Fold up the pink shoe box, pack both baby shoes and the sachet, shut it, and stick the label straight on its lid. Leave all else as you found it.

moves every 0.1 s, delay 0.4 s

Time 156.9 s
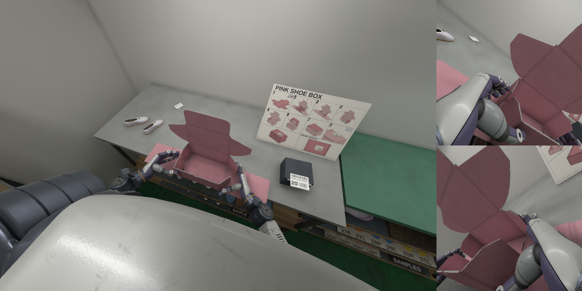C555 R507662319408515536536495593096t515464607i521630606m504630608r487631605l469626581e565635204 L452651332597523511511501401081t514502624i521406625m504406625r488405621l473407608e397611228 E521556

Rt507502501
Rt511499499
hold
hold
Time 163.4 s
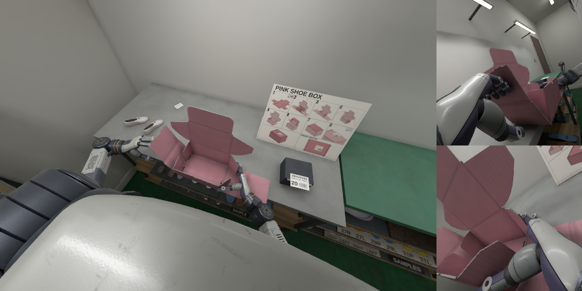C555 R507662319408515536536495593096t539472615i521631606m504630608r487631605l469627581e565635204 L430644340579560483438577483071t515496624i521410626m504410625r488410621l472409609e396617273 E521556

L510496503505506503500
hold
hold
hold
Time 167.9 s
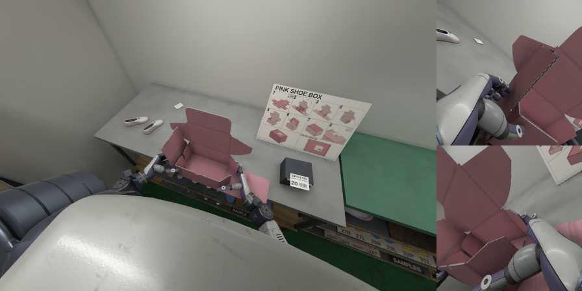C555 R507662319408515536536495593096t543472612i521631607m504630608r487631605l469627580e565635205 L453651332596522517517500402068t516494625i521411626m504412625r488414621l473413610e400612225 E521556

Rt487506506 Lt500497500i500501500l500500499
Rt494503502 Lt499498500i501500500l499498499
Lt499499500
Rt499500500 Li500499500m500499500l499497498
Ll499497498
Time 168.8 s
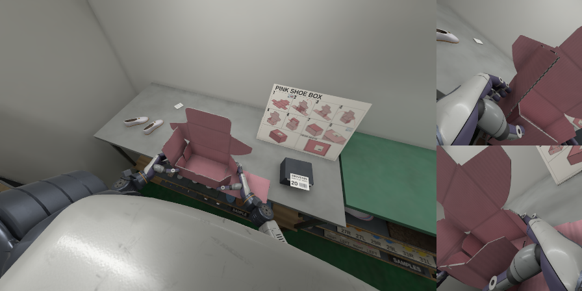C555 R507662319408515536536495593096t526480620i521631607m504630608r487631605l469627580e565635204 L452651332596522517517500401068t515495625i521410626m504412625r488415621l473417611e400612226 E521556

hold
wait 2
Lt500499501
L499501499
L497500493499499501500
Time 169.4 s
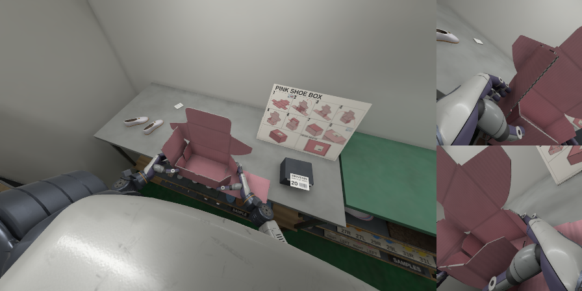C555 R507662319408515536536495593096t526479620i521631607m504630608r487631605l469627580e565635204 L452651332596522517517500401070t515496624i521410626m504412625r488415621l473417611e400612226 E521556

L495499488500499502500
L494499485501500503500t500498500
Rt500502501 L492500488506504504500t500501500m500498500r500494500l500493498
Rt500503501 L491501494511510507500i500502500
Rt504504501 L494501500510510506500l499493498
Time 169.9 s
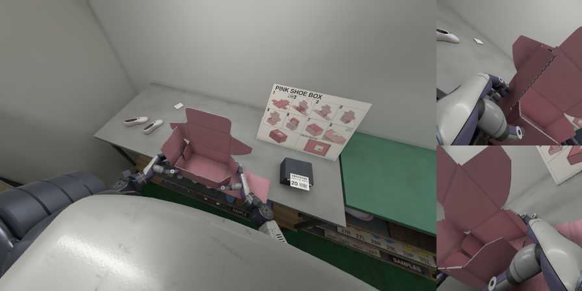C555 R507662319408515536536495593096t526478619i521631607m504630608r487631605l469627580e565635204 L452651330596523517518500402070t515496625i521409626m504412625r488415621l473417611e401611222 E521556

Lr500499500l499495498
Rt504503501 L500501503501501501500i501502500
Rt504501500 L501501502
hold
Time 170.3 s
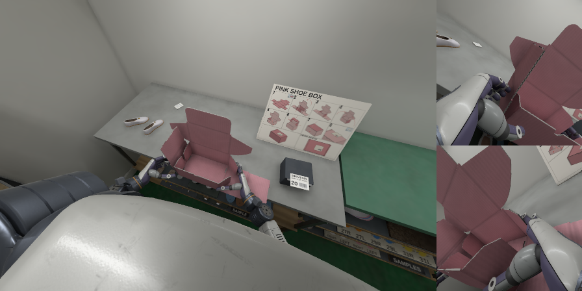C555 R507662319408515536536495593096t526478619i521631607m504630608r487631605l469627580e565635205 L448651325595528513510511401071t515496625i521409626m504410625r488410621l473413610e401611222 E521556

R500501502500500500500 L500501502
Rt496501501
Rt497501501
Rt501500501l498500499
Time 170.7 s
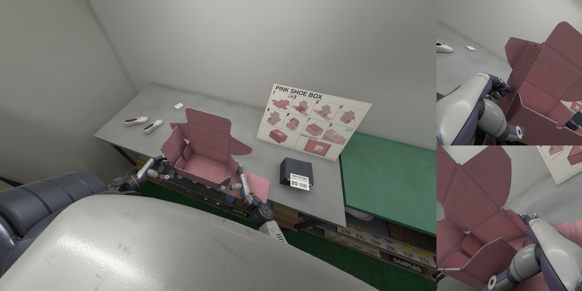C555 R507662319408515536536495593096t529479619i521631607m504630608r487631605l469627580e565635204 L448651325595529511508513401071t515496625i521410625m504410625r488410621l473412609e401611222 E521556

Rt504500500l498500500
Rt504501500
R500503500499501504500t501503501 L501501501
R500509499497501508500t500506502l498500500 L501501501502502501500
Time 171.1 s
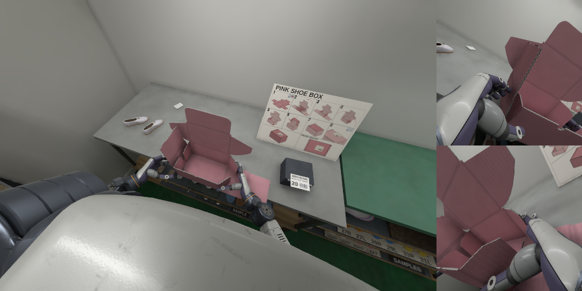C555 R507662318408519536535493593096t529477618i521631606m504630608r487631605l466629577e566635203 L448651325595530511508513401071t515496625i521411625m504410625r488410621l473412609e401611220 E521556

R499514497495502511500 L499501502505505503500
R499516497495502510500t487504502 L495500504514512507500i500501500
L491499507522519511500
R498517496t489501501 L489498510527523512500
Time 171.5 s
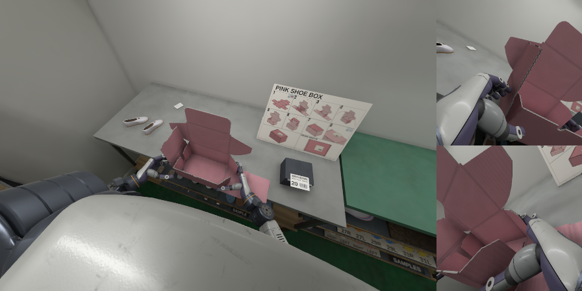C555 R507662319408516536535494593096t531477618i521630607m504630608r487631605l467629578e564635203 L448651325595529511508513401071t515496625i521411625m504410625r488410621l473412609e401611221 E521556

Rt494500500 L489496511528525511500
Rt495500499 L491493513528525509500e486506545
Rt495501500 L493491514528526508500i500499500
L494490516528526507500
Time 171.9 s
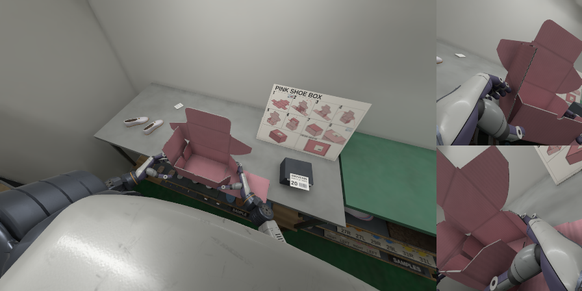C555 R507662320408514537536495593096t520479619i521630607m504630608r487631605l468629577e563636204 L446651326593538502488533406071t515496625i521411625m504410625r488410621l473412609e400615231 E521556

L496490517527526506500
L497488519527527505500
L500486519526528505500
L502484519525528505500i500498500
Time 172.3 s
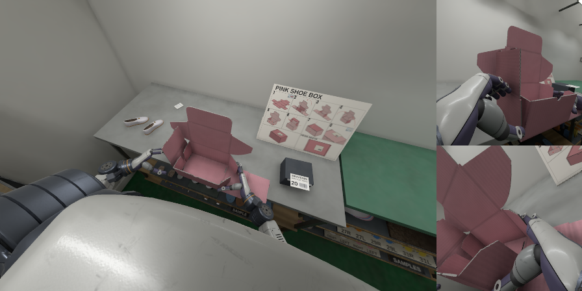C555 R507662319408515537536495593096t514477618i521630607m504630608r487631605l468629577e564635204 L442648330585551489455561435071t515496625i521411625m504410625r488410621l473412609e395617249 E521556

L503485518523526505500
L503487515518521504500e498490538
L502491511513514503500e498491526
L501496506506507501500
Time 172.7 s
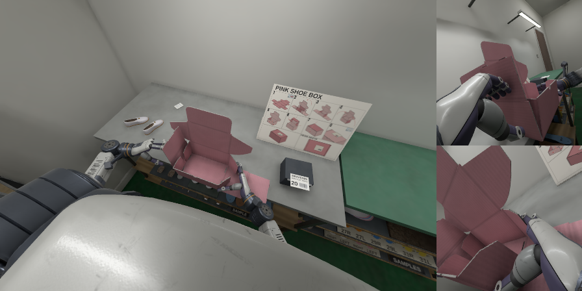C555 R507662319408515537536495593096t513477618i521630607m504630608r487631605l468629577e564635204 L441644335577561481437573474071t515496625i521411625m504410625r488410621l473412609e394616264 E521556

hold
hold
L501501501i500499499
hold
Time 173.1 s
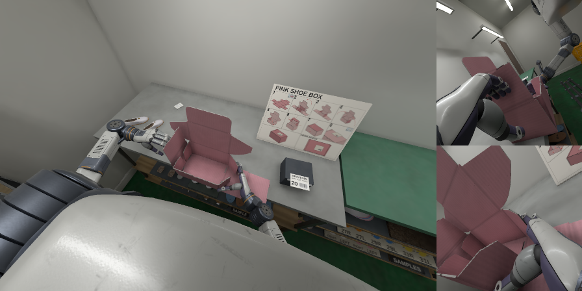C555 R507662319408515537536495593096t513477618i521630607m504630608r487631605l468629577e563635204 L441639341567571477430570514071t515496625i521410626m504410625r488410621l473412609e393612280 E521556

hold
L501500501
hold
Li501499501
L501501501
hold
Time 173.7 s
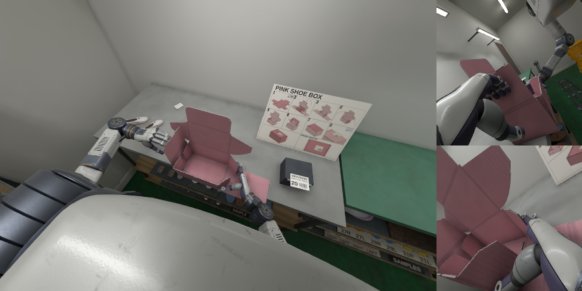C555 R507662319408515537536495593096t513477618i521630607m504630608r487631605l468629577e563635204 L441639341567571477431571515071t515496625i521410625m504410625r488410621l473412609e393613281 E521556

Li500499500
hold
L503500502502502502500
L510497504505506504500
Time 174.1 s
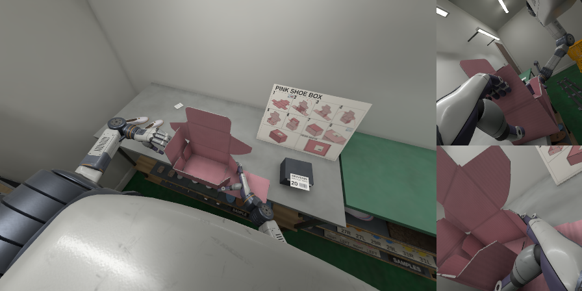C555 R507662319408515537536495593096t513477618i521630607m504630608r487631605l468629577e563635204 L442639341567570477431571515071t515496625i521410626m504410625r488410621l473412609e393613280 E521556

L518495504507508507500e493490511
L526495501508507510500e489486508
L530498496508504513500
L530503492507502515500i499500500
L528507491506501517500
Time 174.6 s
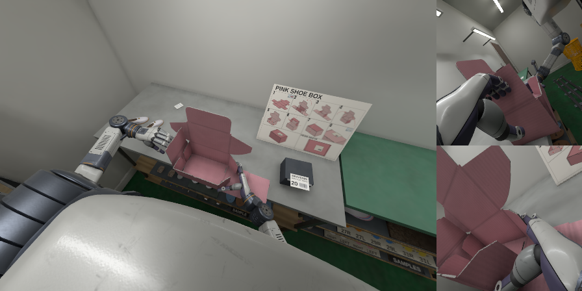C555 R507662319408515536536495593096t513477618i521630607m504630608r487631605l468629577e564635204 L445638341562575477429566523072t515496625i521410625m504410625r488410621l473412609e393611283 E521556

L525511492506500517500
L521515494507500517500
L517518496507499517500
L512519497506499516500
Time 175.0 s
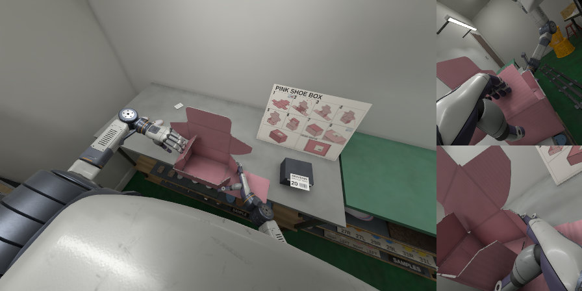C555 R507662319408515536536495593096t513477618i521630607m504630608r487631605l468629577e564635204 L455639338545587482419549532071t515496625i521411626m504410625r488410621l473412609e389608283 E521556

L509519498506500515500
L506516499504500511500i501500500m499498501
L503509501502500506500
hold
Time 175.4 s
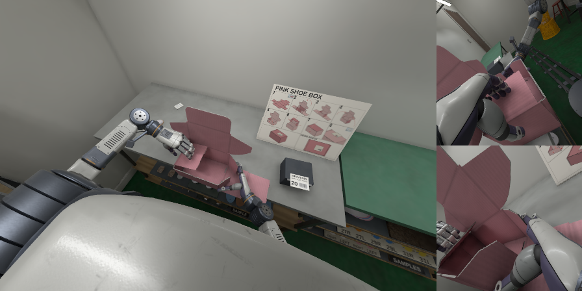C555 R507662319408515536536495593096t513477618i521630607m504630608r487631605l468629577e563635204 L461645336525596491410526535071t515496625i520410625m504411625r488410621l473412609e388607283 E521556

hold
L500510504502500506500m500501500
L500519507505500512500
L498524508507500517500
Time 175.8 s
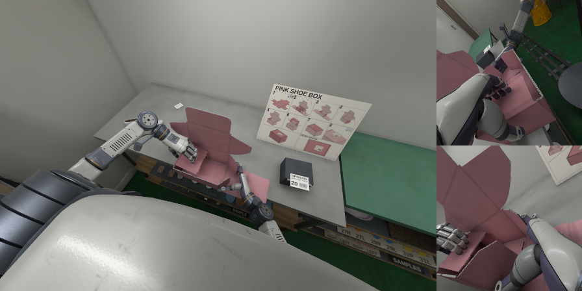C555 R507662319408515536536495593096t513477618i521630607m504630608r487631605l468629577e563635204 L462649336515599494408516536072t515496625i521410626m504409626r488410621l473412609e388606284 E521556

L496523508507500519500m500501500
L492521507507500519500i499501500m500501500
L489518507507500518500m500502500
L487513506505500513500
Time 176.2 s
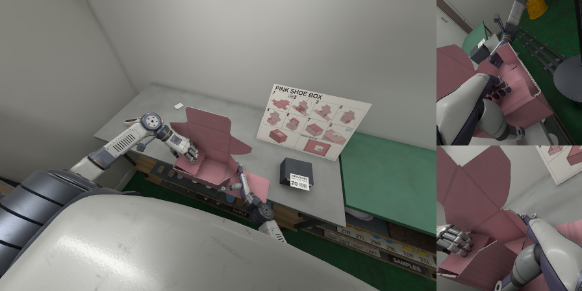C555 R507662319408515536536495593096t513477618i521630607m504630608r487631605l468629577e563635204 L461654337502600500407502536072t515496625i521409625m504409626r488410621l473412609e389606287 E521556

L486508507503500508500i500501500
L486504507501500504500i500501500
L486500507
L487499506i500501500
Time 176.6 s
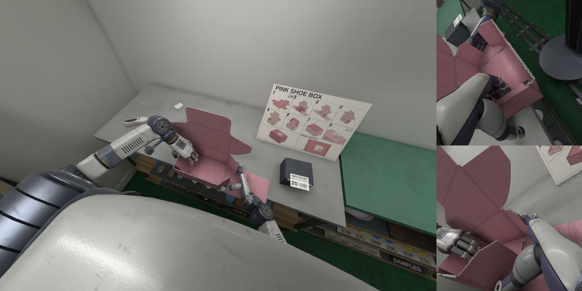C555 R507662319408515536536495593096t513477618i521630607m504630608r487631605l468629577e563635204 L456661340479597508409478535071t515496625i521410625m504410625r488410621l473412609e390606290 E521556

L488498506m501501499
L492499505l500498499
Rt490507502 Ll499497499
Rt488511502 L494500505
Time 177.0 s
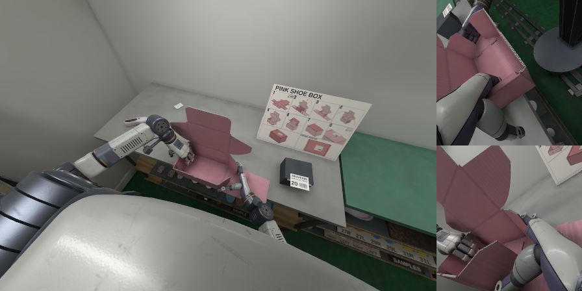C555 R507662319408515537536495593096t513477618i521630607m504630608r487631605l468629577e563635204 L451661342476597509410474535071t515496625i521410625m504410626r488410621l473412609e388603290 E521556

Rt489512503 Li501504500m500503500l499497499
Rt493512503 Lm500504500l499498499
Rt498509503
Rt497509502 Li500505501m500505500
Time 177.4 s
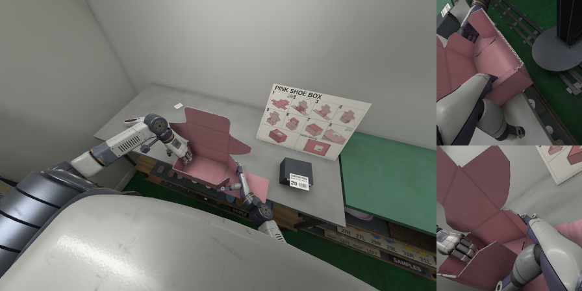C555 R506662319408514536536495593096t506479619i521630607m504630608r487631605l468629578e563635204 L449661342475596510411473536073t515496625i521408625m504408625r488409621l473409608e387602290 E521556

Li500506501
L495501504
L495503504m500506500
L496506504i500507500r500502501
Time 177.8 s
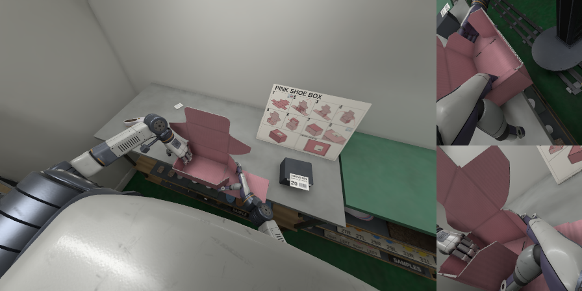C555 R506662319408514536535495593096t503482618i521630607m504630608r487631605l468629577e563635204 L449661342475596510411473536073t515496625i521408625m504408625r488409621l473408608e387602290 E521556

L496509504l498498499
R500516498 L497511503499498498500m500506500
L499513502498498497500
L502513501497499495500i500505501r500500499l499496498
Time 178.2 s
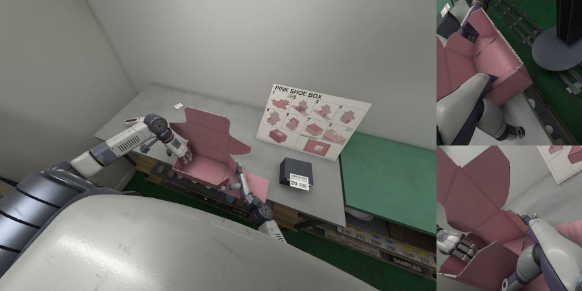C555 R506662319408514536535495593096t502483618i521630607m504630608r487631605l468629577e563635205 L449661342475596510411473536073t515496625i521409625m504409625r488409621l473409608e387602290 E521556

L505513500496499493500m500503501r500499499
L508513498496499491500m500501501
L509513497496500491500i500499500m500497500l500498499
L510512496496500491500m500496500
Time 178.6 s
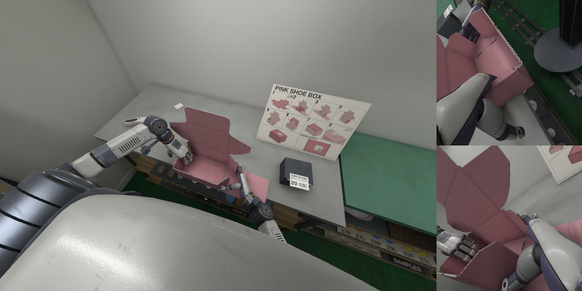C555 R506662320408514536535495593096t502483618i521630607m504630608r487631605l468629577e563636205 L451663342479597509409477535069t515496625i521413625m504413625r488411622l472410609e388603290 E521556

L510511496495500492500i500498500l501499500
L507512497496500494500i500498500m500498500
L504514499
L502516499i500498500
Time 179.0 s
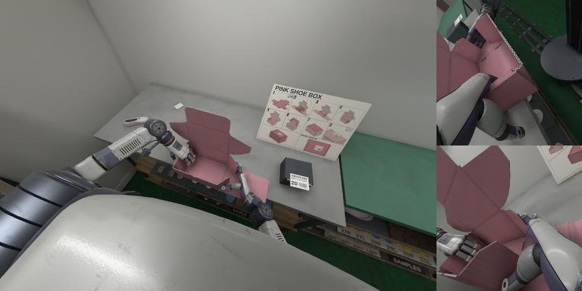C555 R507662319408514536535495593096t502483618i521630607m504630608r487631605l468629577e564635205 L455666340491600505407490536069t515496625i521414626m504412625r488410621l472410609e390606287 E521556

L500518499l500499500
hold
hold
L498519498
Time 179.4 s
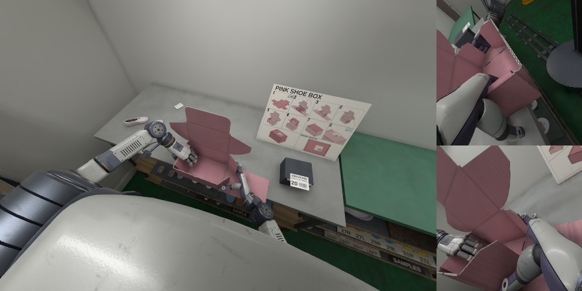C555 R507662320408514536535495593096t502483618i521630607m504630608r487631605l468629577e564636205 L458667340498600504407497536071t515496625i521412626m504410626r488410621l472409608e391608286 E521556

L498521498
L497523498
L496524497
L496525497
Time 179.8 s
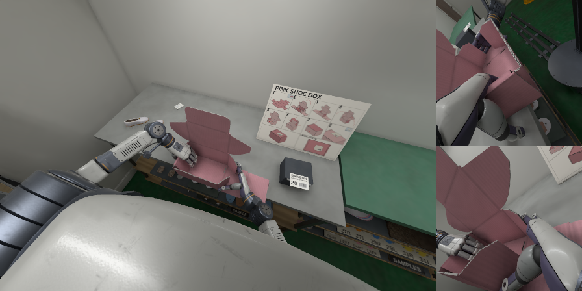C555 R507662320407514535535495594096t502483618i521630607m504630608r487631605l468629577e564636206 L458667341499600505407497536071t515496625i521410626m504410626r488410621l472409609e390608286 E521556

hold
hold
L497518497t500496500i500503500m500505500r500505500l500505501
L497511497l500505501
L498505497m500505500r500505500l500504500
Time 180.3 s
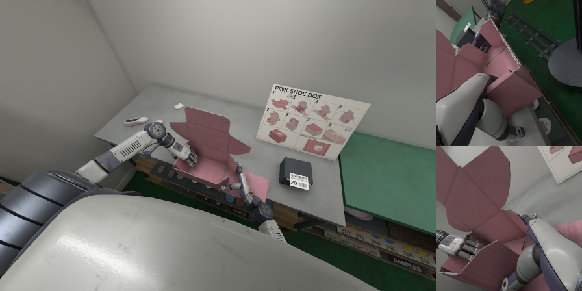C555 R506662320407514535535495594096t502484618i521631607m504630608r487631605l468629577e563636206 L457667341499600505407497536071t515496625i521410626m504410626r488410621l472409609e390608287 E521556

L499500498t500497500i500503500m500501500r500505500l500499499
L500498498497500501500t500497500m500499500r500505500l500497498
L500497499t500497500i500503500r500505500l500493498
L501498500t500497500i500503500r500500501l500492498
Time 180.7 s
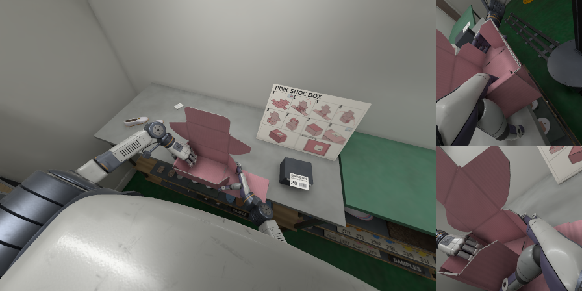C555 R506662320407514535535495594096t502483618i521630607m504630608r487631605l468629577e563636205 L457666340498600504407497536065t515493625i521413626m504414626r488414621l472417611e390608286 E521556

Lt500496500i500504500r500499500
Lt500496500
L500501502t500496500i500499500
Lt500496500
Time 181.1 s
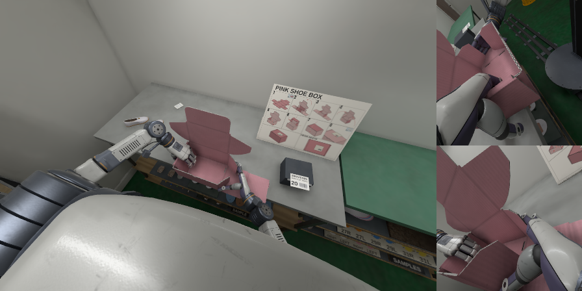C555 R507661319408514536535495593096t501483618i521630607m504630608r487631605l468629577e564635204 L457665338497600501407496536061t515490625i521416626m504413626r488419622l473416611e390607286 E521556

Lt500496500
Lt500496500i500499500
Lt500497500
Lt500496500i500498500
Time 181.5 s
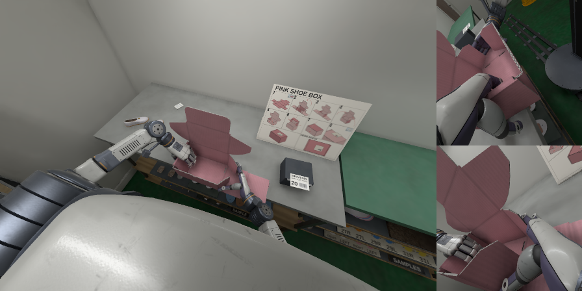C555 R507662319408514536535495593096t501483618i521630607m504630608r487631605l468629577e564635204 L457665338497600501407497536056t515486625i521416626m504413626r488417622l473410609e390607286 E521556

hold
Lt500497500
Lt500497500i500498500
Lt500497500
Lt499497500
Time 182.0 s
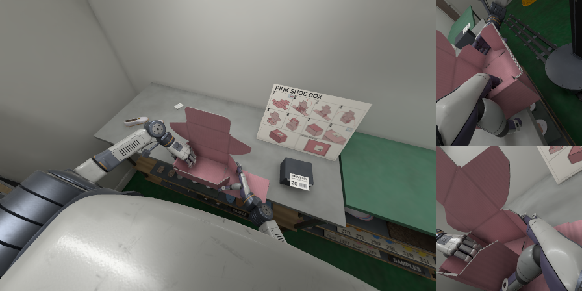C555 R507662319408514536535495593096t501483618i521630607m504630608r487631605l468629577e564635204 L457665338497600501407497536052t515481625i521415626m504413626r488417621l473410609e390607286 E521556

Lt499497500i500498500
L501501502t500497500
Lt500497500i500498500
Lt500496500i500498500
hold
Lt500496500i500498500
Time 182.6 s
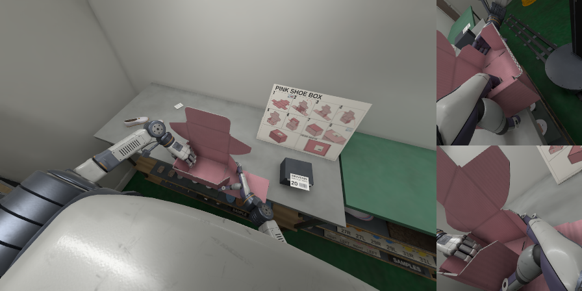C555 R507662319408514536535495593096t501483618i521630607m504630608r487631605l468629577e564635204 L457665338497600501407497536048t515476625i521412626m504413626r488417621l473410609e390607286 E521556

Lt500497500i500498500
Lt500497500
Lt500497500i500498500
L499502503i500498500
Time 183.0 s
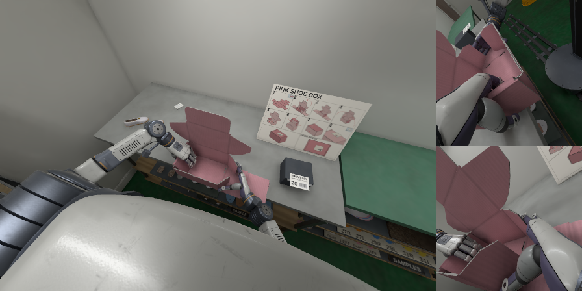C555 R507662319408514536535495593096t501483618i521630607m504630608r487631605l468629577e564635204 L457665338497600501407497536045t515472625i521409626m504413626r488417621l473410609e390607286 E521556

Lt500497500
Lt500497500i500498500
L500501502t500497500i500498500
Lt500496500
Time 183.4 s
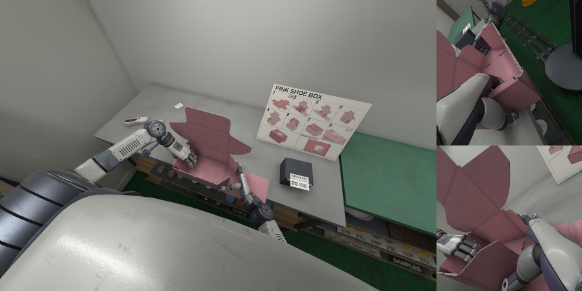C555 R507662319408514536535495593096t501483618i521630607m504630608r487631605l468629577e564635204 L457665338497600501407497536043t515468625i521407626m504413626r488417621l473410609e390607286 E521556

Lt500494497i499503500m500502499r500497500
Lt501486494i499508501m500505499
Lt502479491i499512501m500507499
Lt502481492r500501500
Lr500503500
Li500502500m500503500
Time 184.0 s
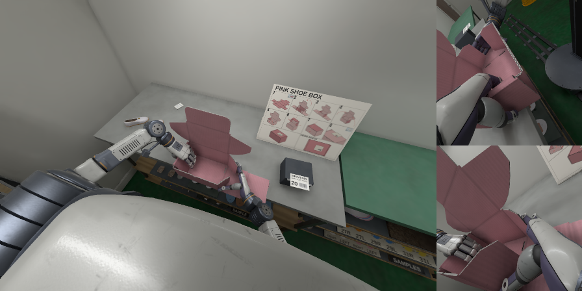C555 R507662319408514536535495593096t501483618i521630607m504630608r487631605l468629577e564635204 L457665339497600501407496536039t515464624i521406626m504414625r488415621l473410609e390607286 E521556

Li500502500r500503500
Lr500501500
Lt502484493r500499500
hold
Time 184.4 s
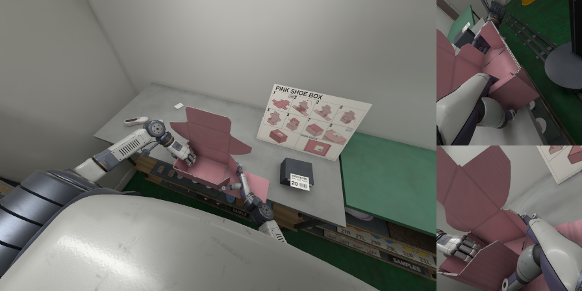C555 R507662319408514536536495593096t501483618i521630607m504630608r487631605l468629577e564635204 L457665339496600502407496536027t516459623i520416627m504419625r488416621l473410609e390607286 E521556

Lm500502499r500499500
Lr500501500
Lr500502500
hold
Lr500499500
hold
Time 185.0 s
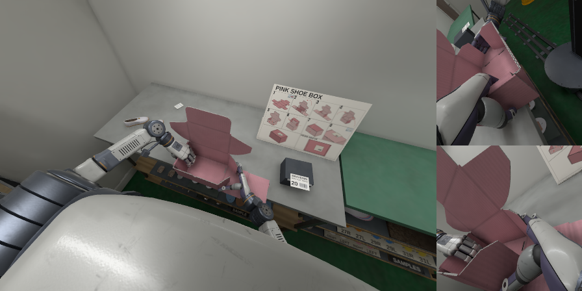C555 R507662319408514536536495593096t501483618i521630607m504630608r487631605l468629577e564635204 L456665339496600502407496536025t516459623i520418627m504420625r488416621l473410609e390607286 E521556

hold
Lr500501500
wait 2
Lr500499500
hold
Lt501484494
Lr500501500
hold
Lt502483493i500501499m500502500r500503500
Lr500502500
Lt502482493i500502499m500503500r500502500
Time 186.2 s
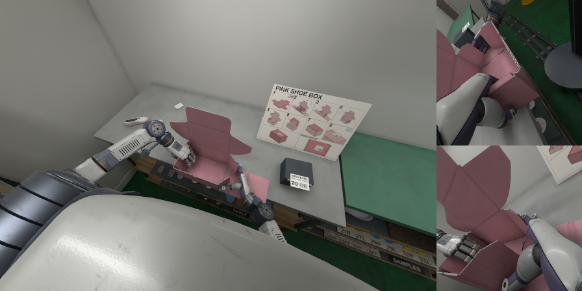C555 R507662319408514536536495593096t501483618i521630607m504630608r487631605l468629577e564635204 L456665339496600502407496536024t515459623i520418627m504421624r488418621l473410609e390607286 E521556

Lt502480492i500503499m500505499r500503500
hold
Lt502480492i500502500r500503500
Lt502480492
Lm500502500r500499500
hold
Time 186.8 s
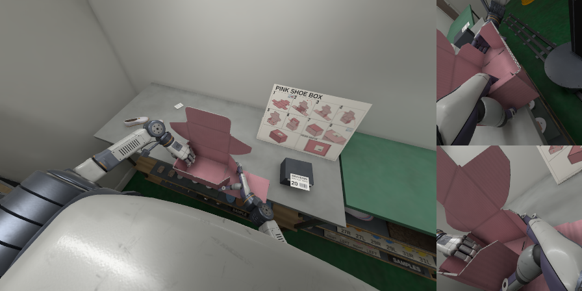C555 R507662319408514536536495593096t501483618i521630607m504630608r487631605l468629577e564635204 L456665339496600502407496536020t515458623i520422625m504424624r488421622l473410609e390607286 E521556

hold
Lr500501500
Lt502480491
hold
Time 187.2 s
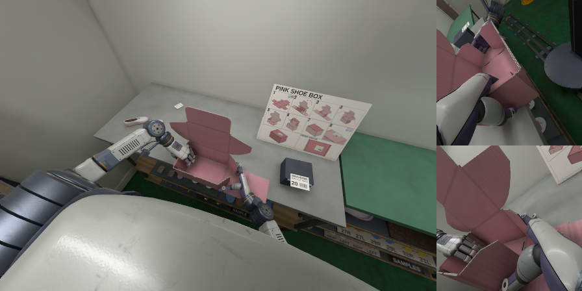C555 R507662319408514536536495593096t501483618i521630607m504630608r487631605l468629577e564635204 L456665339496600502407496536019t515458624i520422626m504425624r488422622l473410609e390607286 E521556

Lr500499500
hold
hold
Lr500501500
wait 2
L503500501r500499500
L500500502
L498500503
L497500503t502479491i500503499m500505499r500503500
L496500503t502480492
L495500504t501480493i500504499m500507499
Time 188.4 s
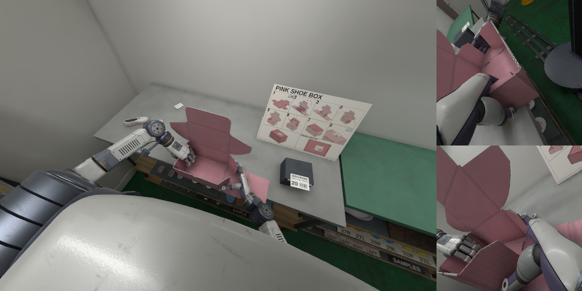C555 R507662319408514536536495593096t501483618i521630607m504630608r487631605l468629577e564635204 L456665339496600502407496536018t515457623i520422626m504425624r488422622l473410609e390606286 E521556

L495500504t501480493i500503500r500503500
Lm500506499
Lt502480492i500502500m500506499r500503500
Lt502480491i500505499m500509498r500503500
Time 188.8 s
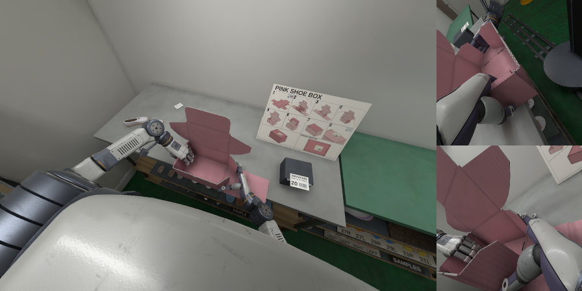C555 R506662319408514536535495593096t501483618i521630607m504630608r487631605l468629577e563635204 L454665339495600502407495537013t516453623i520425625m504426624r488423622l473410609e389606286 E521556

Lt502480491
Lr500503499
Lt502480491
Lr500502500
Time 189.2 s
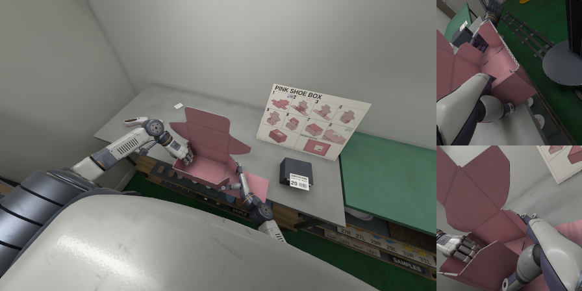C555 R506662319408514536535495593096t501483618i521630607m504630608r487631605l468629577e563636205 L454664340494600503407493537008t515451624i520427625m504429625r488427622l473410609e388605287 E521556

hold
Lm501505499
Lr500502500
L497503503
L497505503
L497507503
L497510503
L497512503
